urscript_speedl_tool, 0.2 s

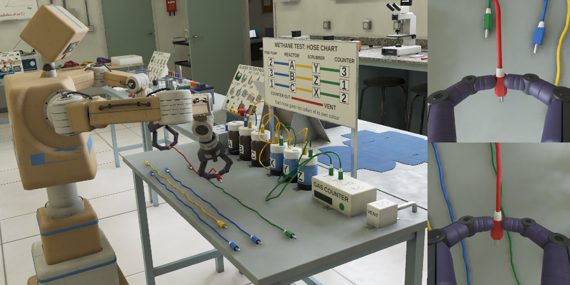R -24 556 1503, 15 90 41, 95 -25 21, 8, tips 0 -14 130, 0 11 131. L -220 556 1870, 38 90 -20, -82 23 -53, 7, tips 0 14 130, 0 -10 130. Base. Camera 629, -2 28 96, 100 7 0

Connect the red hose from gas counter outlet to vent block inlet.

speedl(in_tool([0.035, 0.049, -0.058, -0.43, 0.55, 0.17]), a=5) # right
rq_move(255) # right
set_thumb([0.000, 0.005, -0.005]) # right
set_index([0.000, -0.006, -0.005]) # right
speedl(in_tool([0.074, -0.023, -0.044, 0.36, 0.57, -0.04]), a=5) # left
rq_move(255) # left
set_thumb([0.000, 0.000, 0.000]) # left
set_index([0.000, 0.000, 0.000]) # left
set_base([0.000, 0.000, 0.00])
